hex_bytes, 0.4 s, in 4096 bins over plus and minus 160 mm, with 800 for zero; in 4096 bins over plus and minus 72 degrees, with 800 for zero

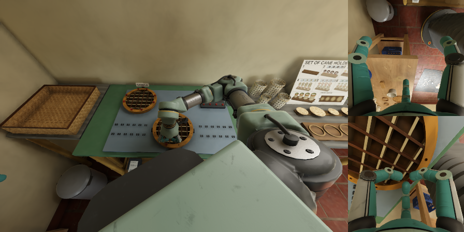R -19 581 284, 0 100 0, -2 0 -100, 17, tips 0 -16 132, 14 8 132, -14 8 132. L -514 329 10, 0 100 0, 86 0 51, 142, tips 0 82 147, 71 -41 147, -71 -41 147. Base. Head -30 53. Camera 645, 0 80 60, 100 0 0

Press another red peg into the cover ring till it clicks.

BEC3B87FA800800800DEB8008008008008008007EF7FF8107FC80D7FA800800800000800800800800800800800800800800800800800800
